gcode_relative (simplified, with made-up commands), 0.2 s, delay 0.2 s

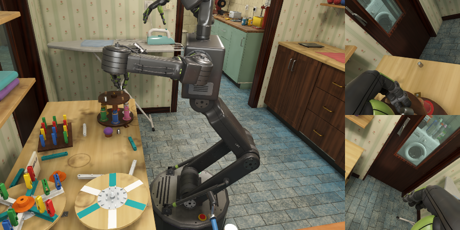R 287 -400 1207, 0 0 -100, 100 0 0, 96, tips 15 -12 123, 21 106 124, 4 106 125, -13 107 122, -28 104 102. L 408 -11 945, 0 0 -100, -93 37 0, 10, tips 15 -34 124, 24 -59 125, 6 -59 125, -10 -43 55, -22 -42 50. Base. Camera 106 1141 1437, 2 -87 -49, -100 -6 5

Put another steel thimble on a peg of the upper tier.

T2 G91 G1 X-0.2 Y0.7 Z-7.2 A0.0 B0.0 C0.0 S0.0
